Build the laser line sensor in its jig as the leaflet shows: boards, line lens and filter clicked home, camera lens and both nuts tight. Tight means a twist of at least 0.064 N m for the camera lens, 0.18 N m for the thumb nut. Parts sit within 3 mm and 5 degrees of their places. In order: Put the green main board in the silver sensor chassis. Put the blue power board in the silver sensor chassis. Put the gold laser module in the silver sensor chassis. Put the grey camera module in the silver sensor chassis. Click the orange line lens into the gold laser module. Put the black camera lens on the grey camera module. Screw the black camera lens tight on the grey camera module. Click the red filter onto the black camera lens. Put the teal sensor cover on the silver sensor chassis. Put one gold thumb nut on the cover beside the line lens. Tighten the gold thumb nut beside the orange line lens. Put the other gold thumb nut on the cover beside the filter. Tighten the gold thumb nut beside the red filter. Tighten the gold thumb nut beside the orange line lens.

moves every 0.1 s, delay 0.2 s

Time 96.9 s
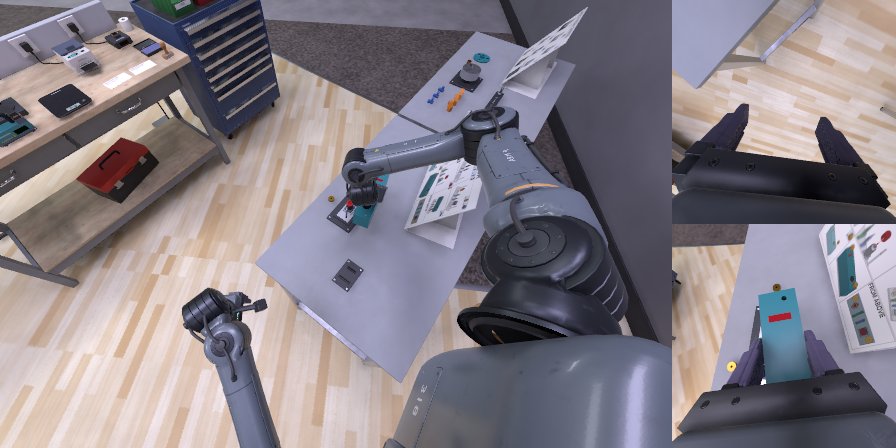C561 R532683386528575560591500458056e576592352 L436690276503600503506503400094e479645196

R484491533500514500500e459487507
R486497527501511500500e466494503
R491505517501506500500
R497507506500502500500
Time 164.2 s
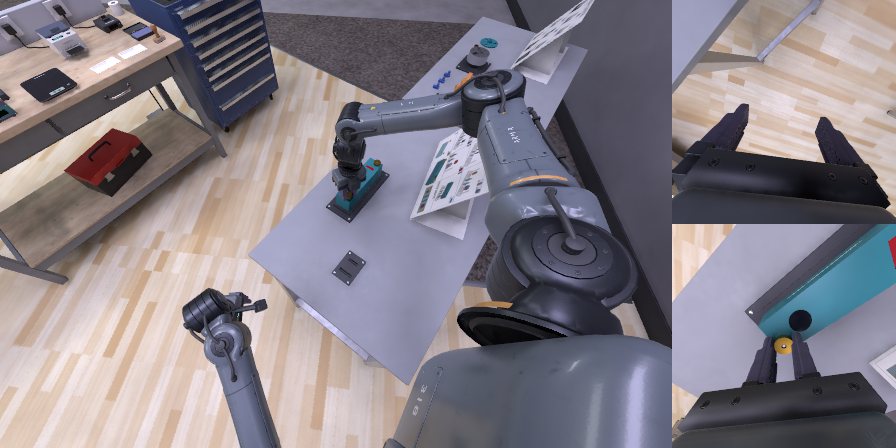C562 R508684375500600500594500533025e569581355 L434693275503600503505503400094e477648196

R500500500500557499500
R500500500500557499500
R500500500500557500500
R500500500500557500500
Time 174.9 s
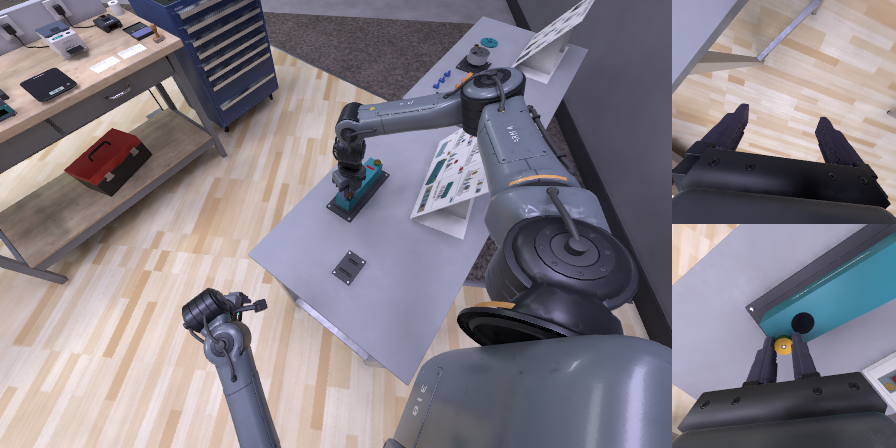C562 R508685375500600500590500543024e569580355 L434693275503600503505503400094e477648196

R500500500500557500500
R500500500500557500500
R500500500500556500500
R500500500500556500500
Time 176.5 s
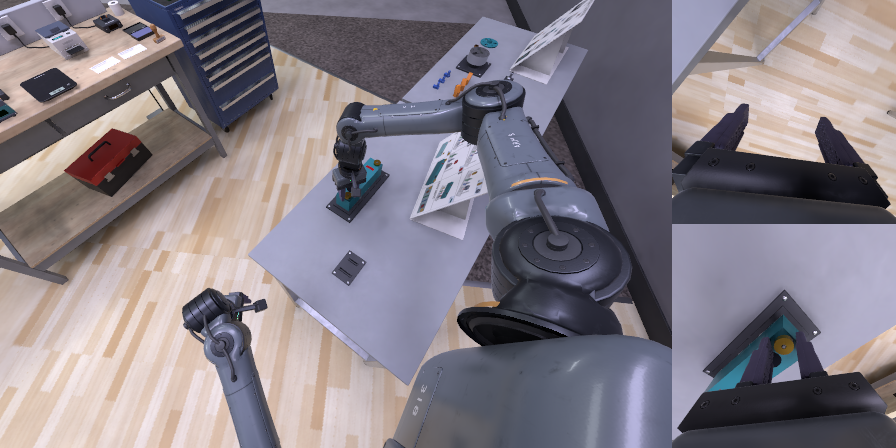C562 R508685375499600500406499466034e571585354 L434693275503600503505503400094e477648195

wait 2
R500499500500475500500
R500499500500450500500
R500500500500443500500
R500500500500442500500
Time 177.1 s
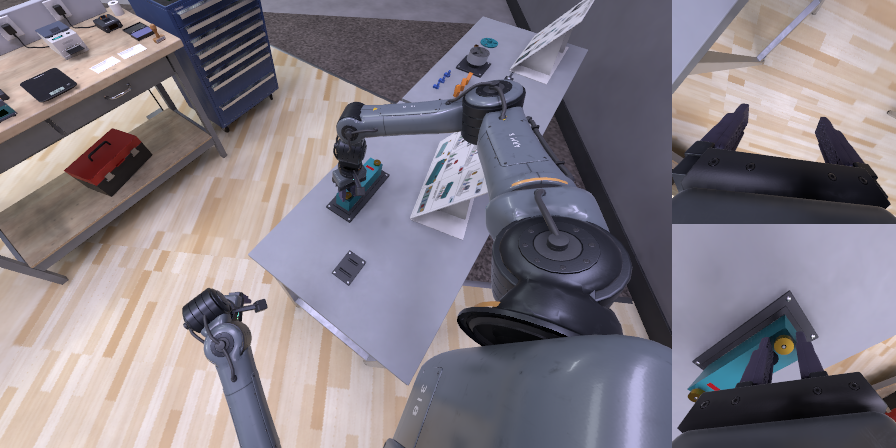C562 R508685375499600500418499443034e571585354 L434693275503600503505503400094e477648196

R500500500500442500500
R500500500500442500500e496494502
R500500500500442500500
R499499500500442500500
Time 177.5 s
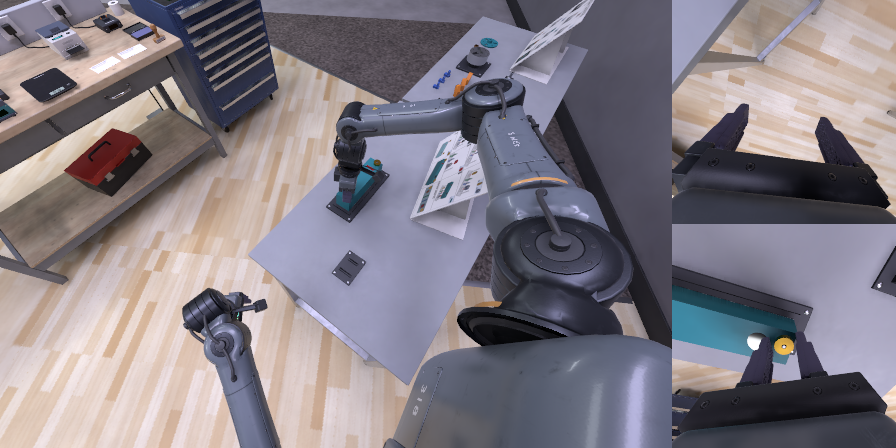C562 R508685375500600499492499400034e570584354 L434693275503600503505503400094e477648196

R501500500500443499500
R500500500500442500500
R500500500500442500500
R501500500500442500500
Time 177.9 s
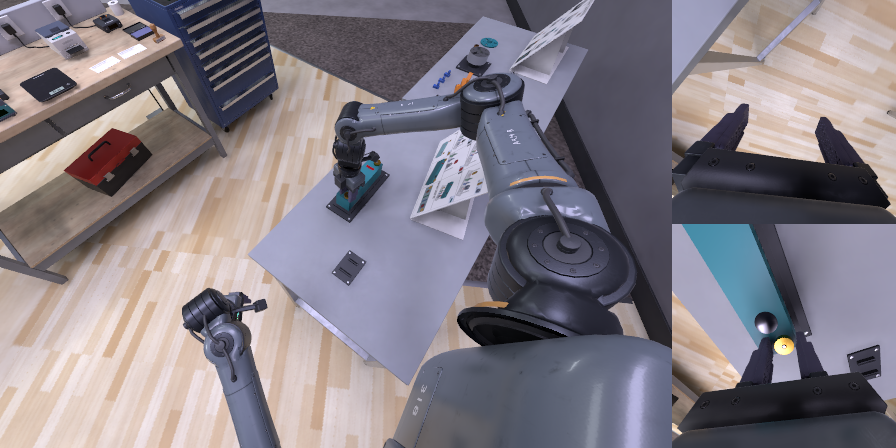C562 R508685375501600500573499431034e569582354 L434693275503600503505503400094e477648196

R500500500500442500500
R499500500500442500500e500495500
R499500500500442500500
R500500500500442500500
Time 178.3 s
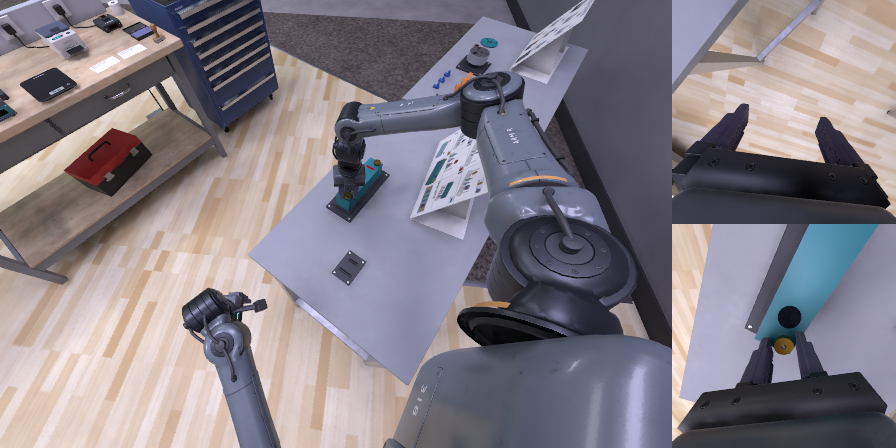C562 R508685375501600500599499513034e569581355 L434693275503600503505503400094e477648196

R500500500500442500500
R500500500500442500500
R500500500499443500500e498494501
R500500500499443500500
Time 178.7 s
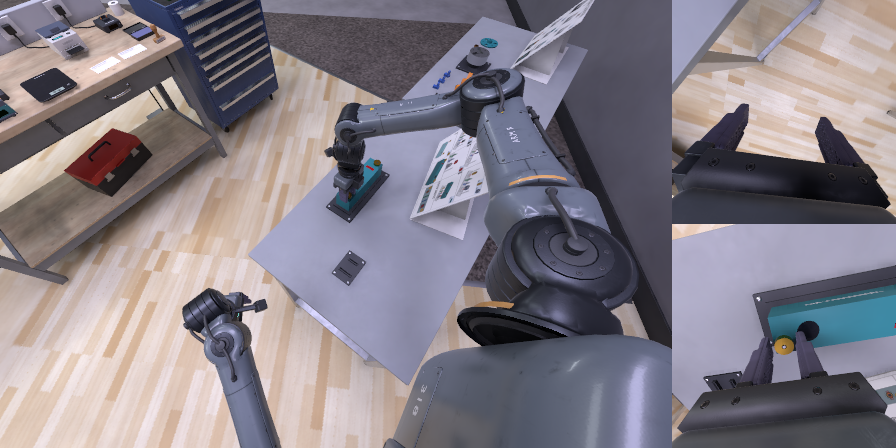C562 R508685375501600501552499586034e568580355 L434693275503600503505503400094e477648196

R500499501500442501500
R500500500500450500482
R500500500500489500500
R500500500500527500500
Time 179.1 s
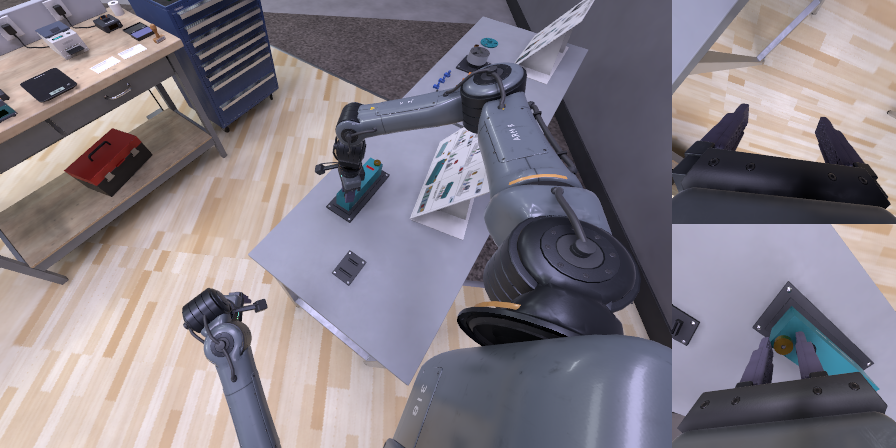C562 R508685376500600501468499595034e568578355 L434693275503600503505503400094e477648195

R501500500500526500500
R500500500500510500500
hold
hold
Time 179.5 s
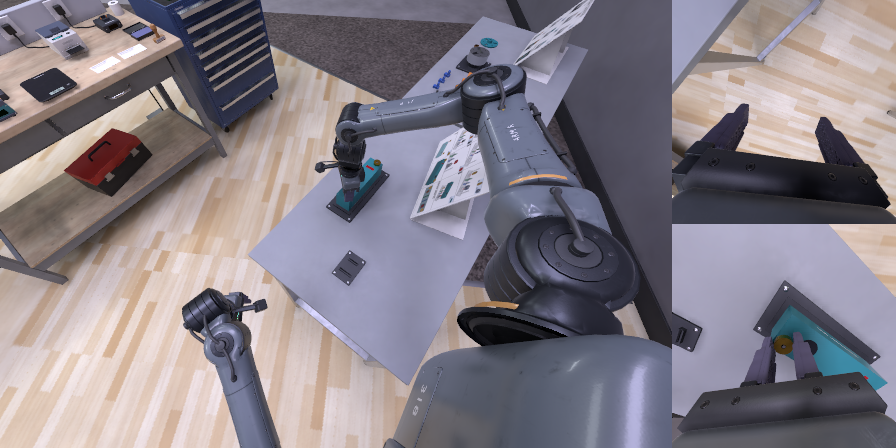C562 R508685375500600500486500599025e568579355 L434693275503600503505503400094e477648196

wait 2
R500500500500524500500
R500500500500549500500
R500500500500557500500e500501500
R500500500500558500500
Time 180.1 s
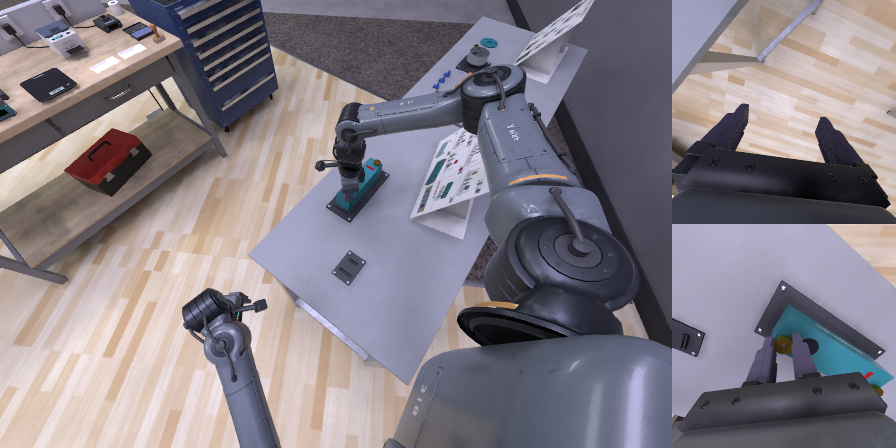C562 R508685375500600500502500600025e568579355 L434693275503600503505503400094e477648196

R500500500500558500500
R500500500500558500500
R500500500500558500500
R500500500500558500500
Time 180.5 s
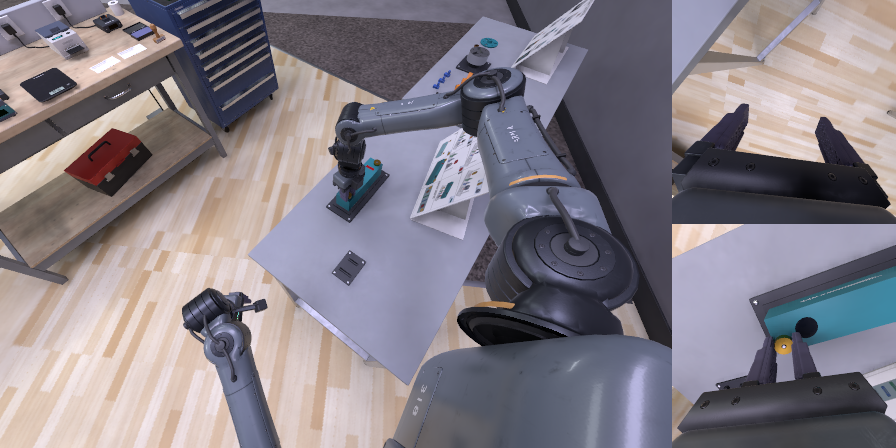C562 R508685375500600500579500562025e569580355 L434693275503600503505503400094e477648196

R500500500500557500500e500501500
R500500500500558500500
R500500500500558500500
R500500500500558499500
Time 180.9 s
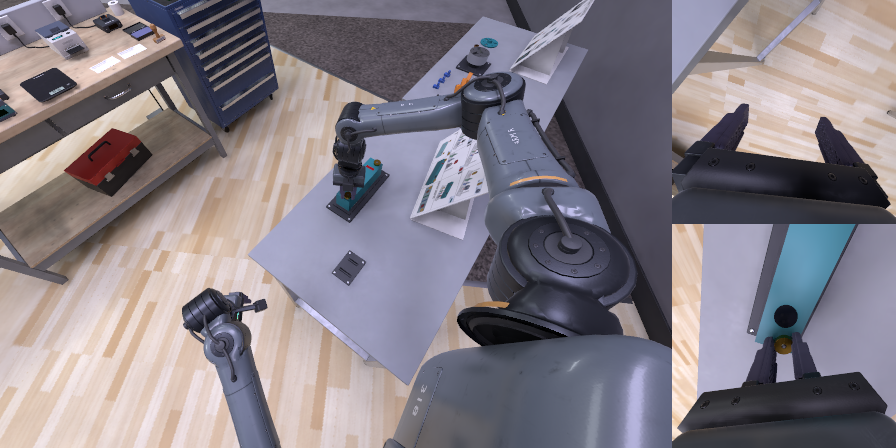C562 R508685375500600500598500478025e569581354 L434693275503600503505503400094e477648196

R499500500500558499500
R499500500500558500500e500500500
R500500500500559500500
R500500500500559500500
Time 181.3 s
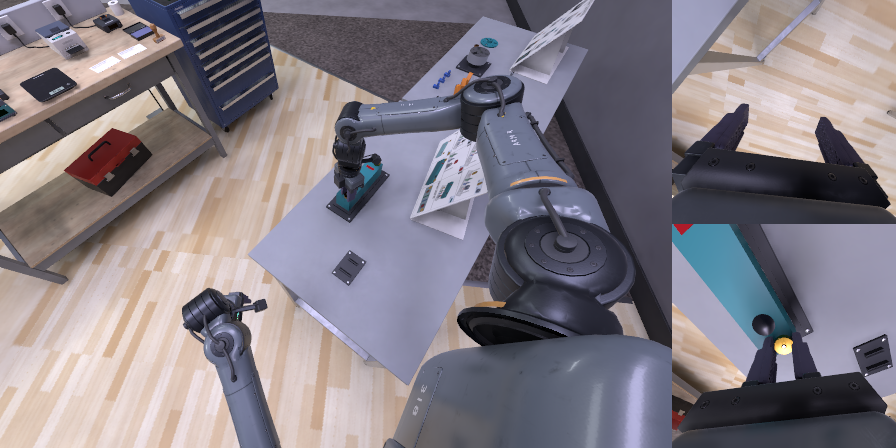C562 R508685375501600500545499411025e569583354 L434693275503600503505503400094e477648196

R500500500500558500500
R500500500500554500500
R500500500500534500500
hold
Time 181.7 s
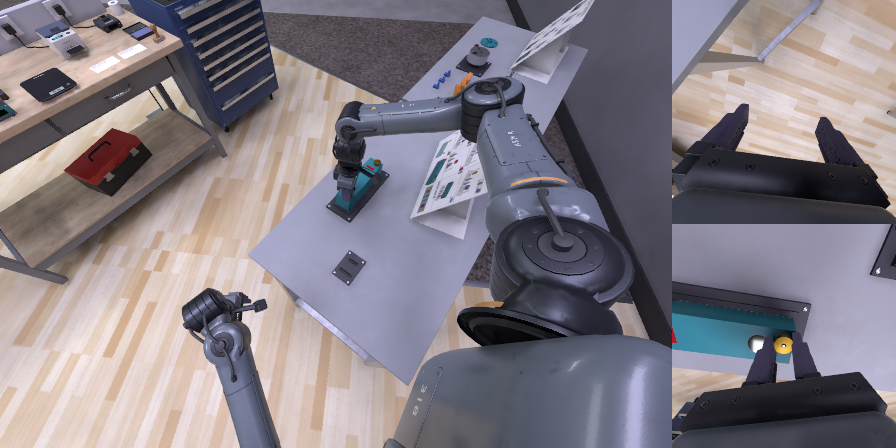C562 R508684375500600500459500409025e570584354 L434692275503600503505503400094e477648195

hold
hold
R500500500500501500510
R500500500500501500509
hold
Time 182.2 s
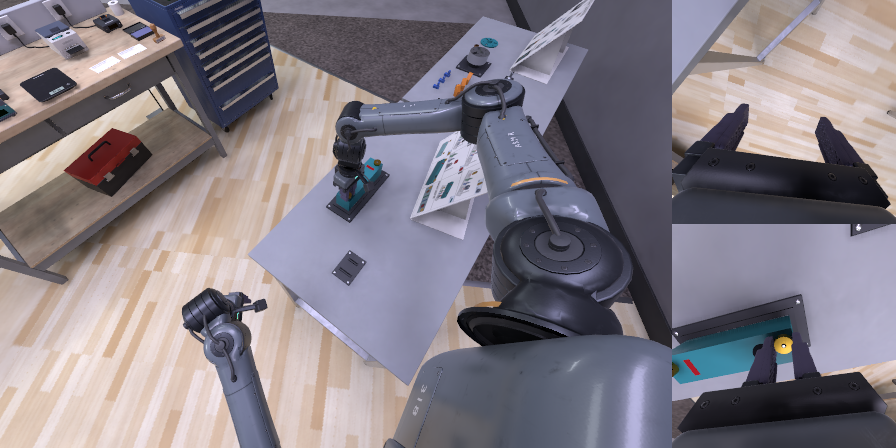C562 R508684375500600500434500425025e570584354 L434693275503600503505503400094e477648195

hold
hold
hold
R500500500500486500500
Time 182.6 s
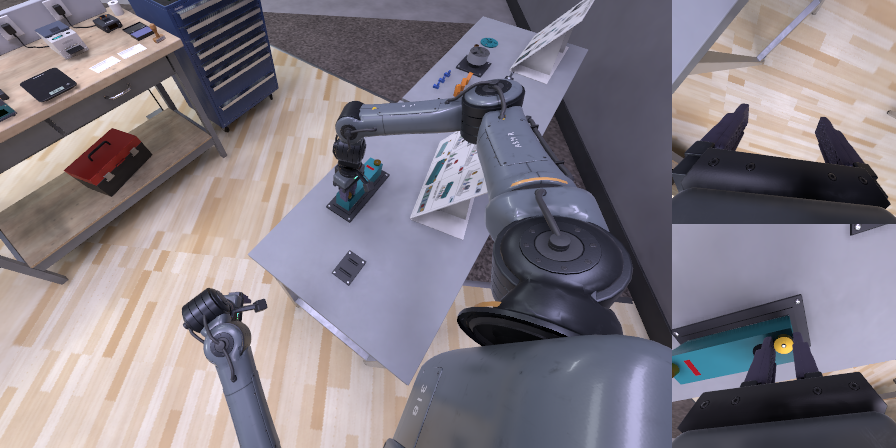C562 R508684376500600500433500426033e570584354 L434693275503600503505503400094e477648196

R500500499500463500500
R500500499499447500500e498495501
R500500500499443500500
R500500501500443500500
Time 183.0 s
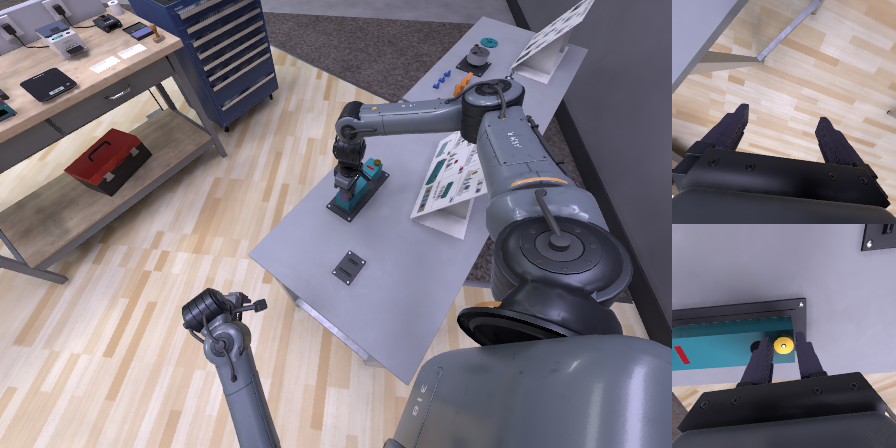C562 R508685375500600500455500410034e570584354 L434693275503600503505503400094e477648196

R500500500500442500500
R500500500500442500500
R500500500500442501500
R500500500500442501500e499495501
